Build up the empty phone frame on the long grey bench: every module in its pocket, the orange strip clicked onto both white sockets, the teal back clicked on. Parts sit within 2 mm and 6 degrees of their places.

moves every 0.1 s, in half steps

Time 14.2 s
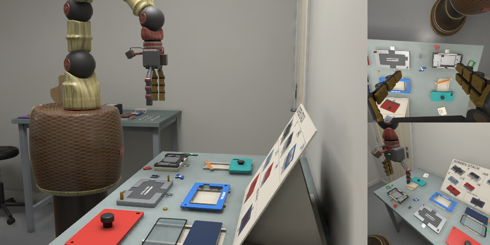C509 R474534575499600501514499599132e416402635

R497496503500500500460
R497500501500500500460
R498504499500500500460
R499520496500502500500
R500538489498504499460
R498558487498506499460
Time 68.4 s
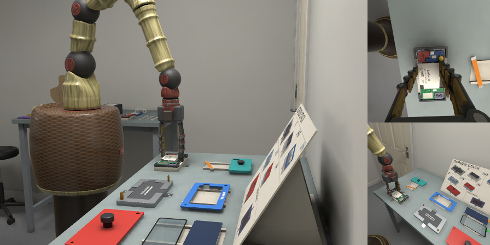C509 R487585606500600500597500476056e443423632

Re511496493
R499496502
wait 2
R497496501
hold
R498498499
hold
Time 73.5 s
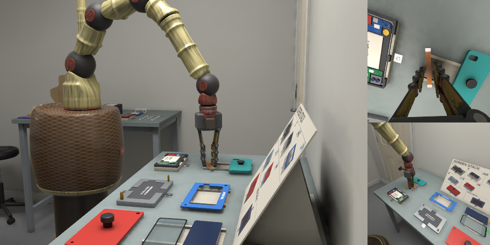C509 R521590590501600501599499513019e462440623

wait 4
R499498502500500500497
R499498502500500500497
R499496502500500500497
R497496503500500500497
R497498503500500500505
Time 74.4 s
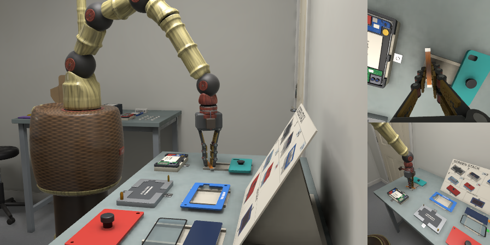C509 R521590590501600501599499513012e462440623

hold
hold
hold
hold
R499480502
R497462501500502500500
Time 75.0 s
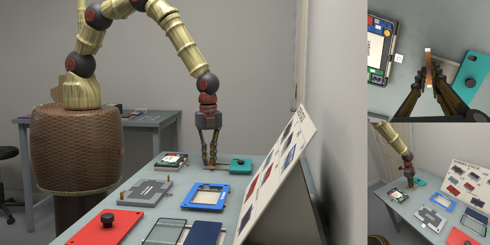C509 R521588590501600501599499513012e461439623

R488448504500504500500
R471448511500508500500
R440464521500518500500
R406484531499530502500
R385498536499536502500
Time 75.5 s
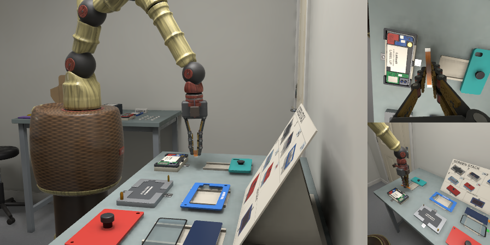C509 R506580595501600500600499496012e451428627

R387498537500536500500
R411508530502528501500
R442518520501518503500
R476522508501510503500
R493518502
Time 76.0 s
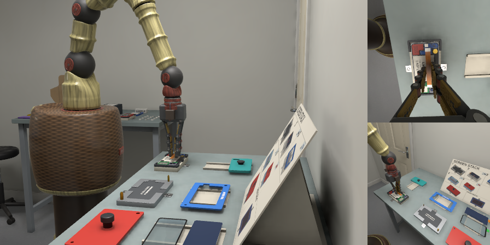C509 R489584601500600501597500477012e444424629

R500510500
R497504501
R497498503498500499500
hold
R497498501
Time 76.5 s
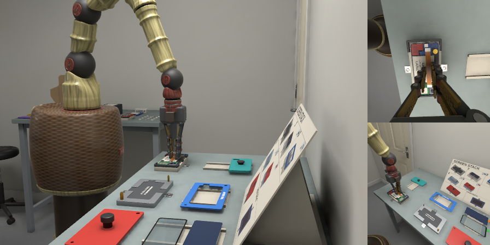C509 R489585601500600500597499477012e445425628

hold
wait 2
R497496501500500500510
R497496501500500500508
hold
hold
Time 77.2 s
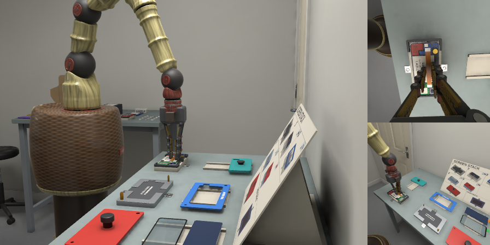C509 R489585600500600500597500477013e445425628

hold
hold
R499494504
R500488506
R501486504500500500480
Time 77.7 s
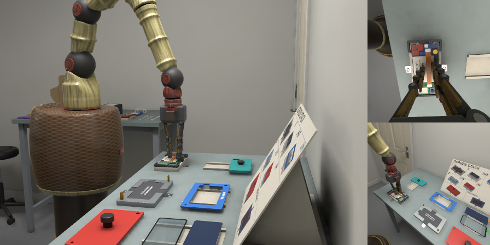C509 R489584601500600500597500477019e444424629

hold
R499496502
hold
hold
hold
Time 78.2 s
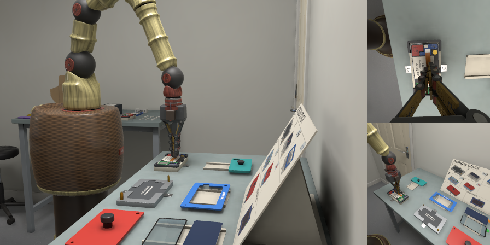C509 R489584601500600500597500477000e444424629

R499498502
R499502502
R497504501
R497504501
hold
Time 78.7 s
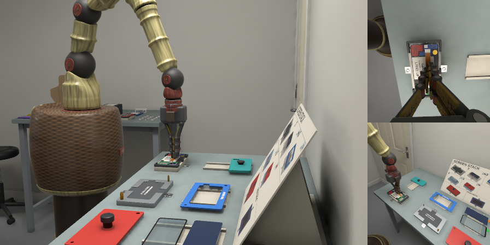C509 R490585601500600500597500477000e445425629

hold
R497498501
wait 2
R497504501
R497508501
R497514501
R497520501
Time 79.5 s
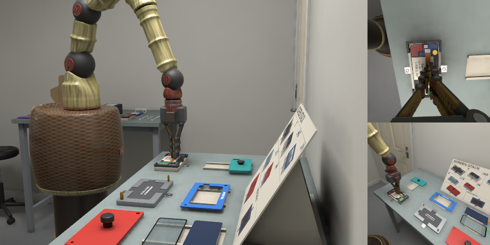C509 R490585601500600500597500477000e445425628

R497524501
R497526501
R497528501
R497526501
R497512501
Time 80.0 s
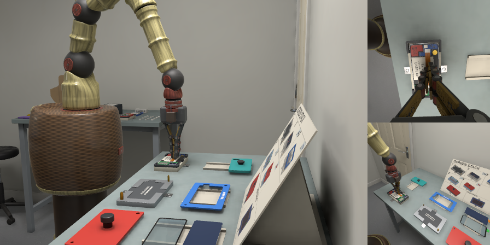C509 R490585601500600500597500477000e446426628

R496500501
R496498501
hold
hold
hold
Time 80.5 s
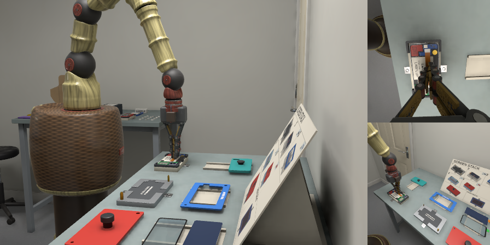C509 R490585601500600500597500477000e445425628

R497490503
R499480502500500500534
R509470499
R521470495
R553478487
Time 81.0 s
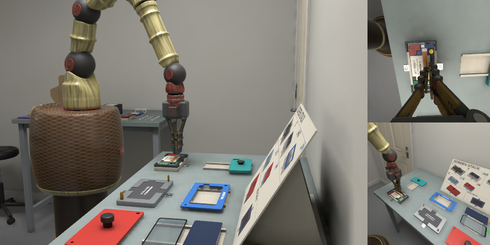C509 R493580600500600500597500477004e444423630

R584490479500498500500
R608496470
R618498467499500497500
R620496468
R616496471
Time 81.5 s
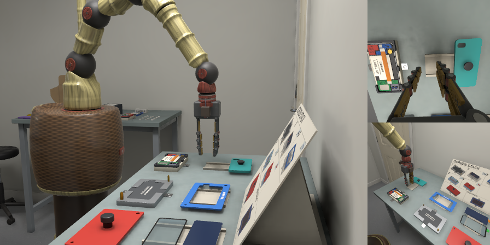C509 R523580592500600500597500477040e457432626

R614494470499498497500
R612496472
R591498477
R564498482
R533496490
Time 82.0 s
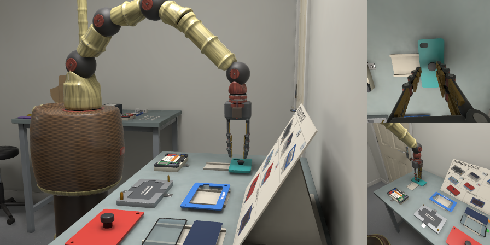C509 R547580585500600500598500478040e471447623

R511496500
hold
R497496503499500497500
hold
hold
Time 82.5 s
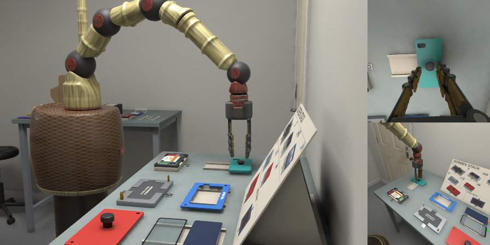C509 R548580585502600499598498478040e471447623

R504510501502498501500
R506520502501498503500
R504526501501498503500
R499522502
R497516503
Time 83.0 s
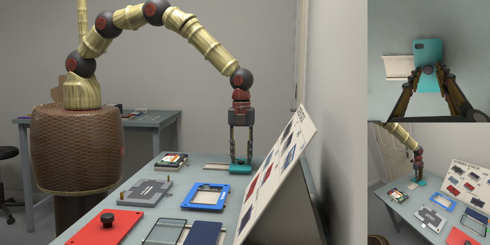C509 R550586585500600501598500480040e474452622

R497508503
hold
hold
R497500501500500500479
hold
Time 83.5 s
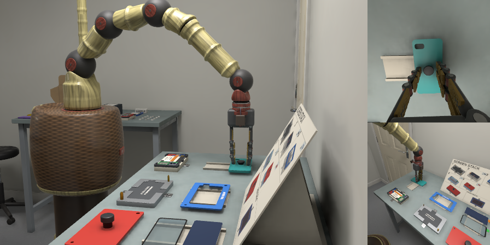C509 R550587585500600501598500480040e474453621

hold
hold
hold
hold
hold
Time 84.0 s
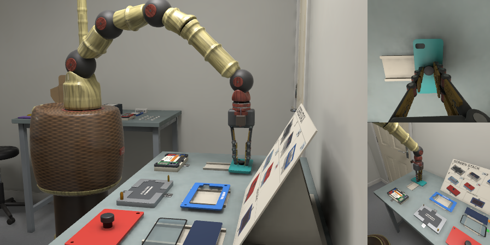C509 R550587585500600500598500480026e474453621

hold
R495500502500500500493
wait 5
R494484504
R494466504
R490450505500494500500
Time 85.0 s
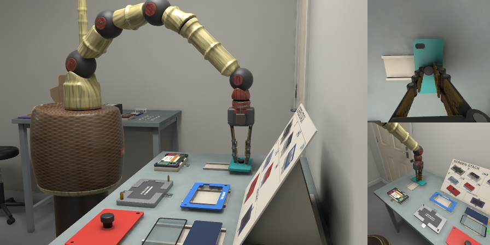C509 R550586585500600501598500480025e473451622

R483448505500482500500
R469466508500458500500
R456484512499436502500
R444496514499422502500
R440494515498414499500
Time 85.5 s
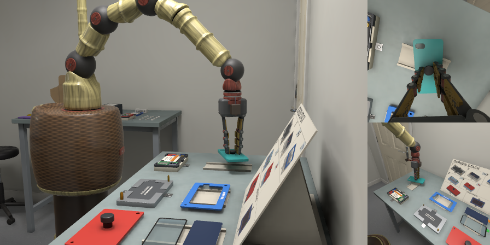C509 R541577587500600500597500524025e467441624

R435496517499410502500
R435496515499408502500
R435498515499410502500
R437498516499410502500
R436496518499408502500
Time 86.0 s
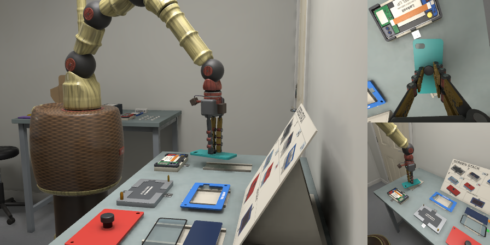C509 R524578591500600500547500589025e458433626

R436496518499408502500
R435496515500410500500
R437496516500410500500
R437496516500410500500
R437496516497408501500
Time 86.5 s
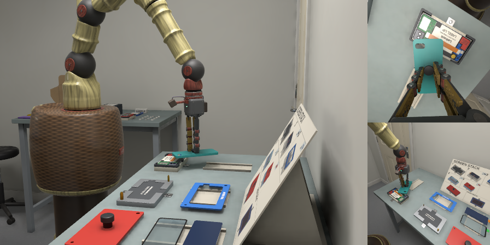C509 R508577595501600500472500596025e449426628

R435498515497408501500
R437498516499410502500
R439498517499414502500
R444500514499420502500
R456506510500438500500
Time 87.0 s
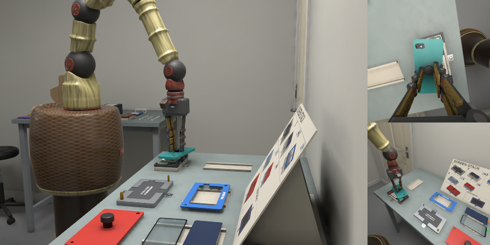C509 R491578599501600500408501538025e441421630

R471514509500460500500
R488516504499482502500
R495514502
R499510502500500500500
R499504502
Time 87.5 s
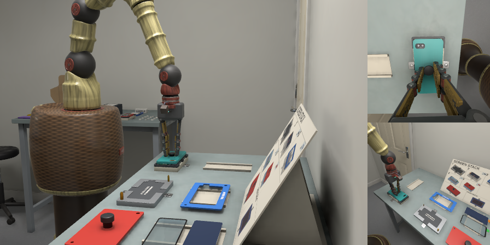C509 R487582600500600500402500521025e442423629

R497500501
hold
hold
hold
hold
R497500501
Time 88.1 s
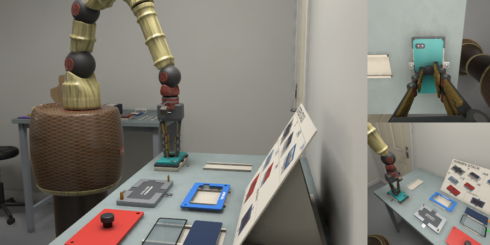C509 R487583600500600500402500521025e442423629

R497504501
R497508501e513508492
R497512501
R497516501
R497522503
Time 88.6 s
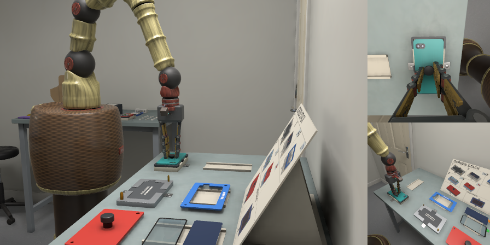C509 R487584599500600500402500520025e443424628

R497524503
R497528503
hold
R497526503
R497514503
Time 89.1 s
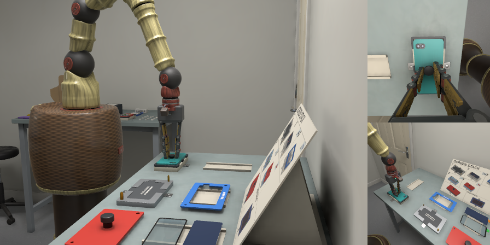C509 R487584599500600500402500520025e444424627

R497502503
R497498503
hold
hold
R497498503501500498519
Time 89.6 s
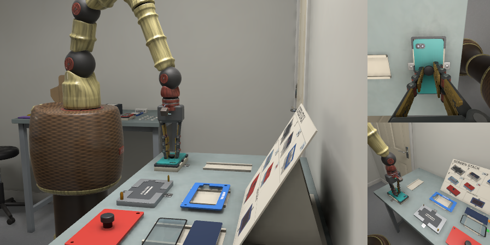C509 R487584599500600500402500520025e443424628

hold
hold
hold
hold
hold
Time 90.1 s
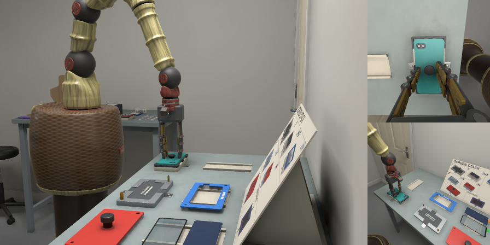C509 R487584600500600500402500520044e443423628

hold
hold
R497492501
R497482501
R497464501
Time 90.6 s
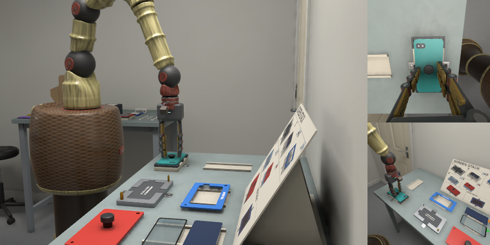C509 R487583600500600500402500520044e442422628

R497444503
R492428506
R481422512
R470422519
R462426523
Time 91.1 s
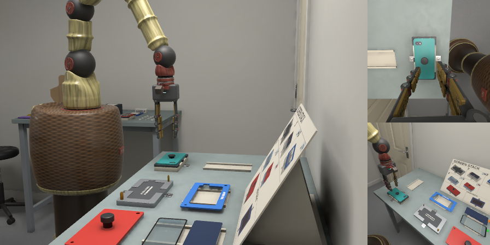C509 R482563602501600500402501520044e430411636

R467440520
R478458514
R489474507
hold
hold
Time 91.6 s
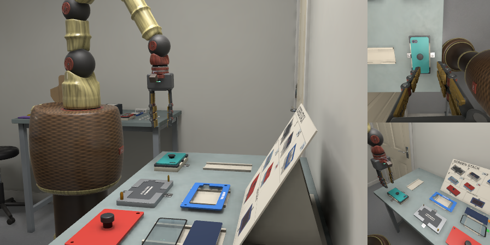C509 R478555605501600500402501520044e422405642

hold
hold
hold
hold
hold
hold
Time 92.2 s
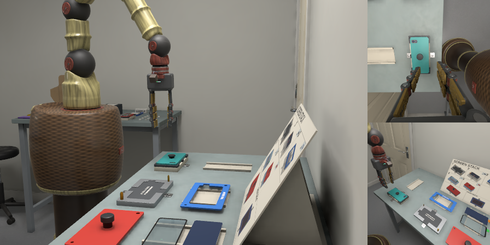C509 R478555605500600500402500520044e422405642

hold
hold
hold
hold
hold
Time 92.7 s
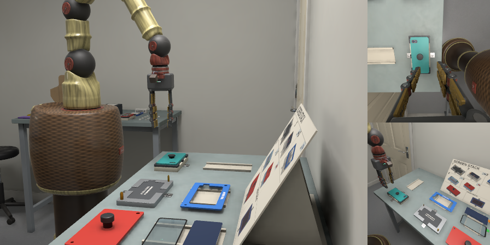C509 R478555605500600500402500520044e422405642

done
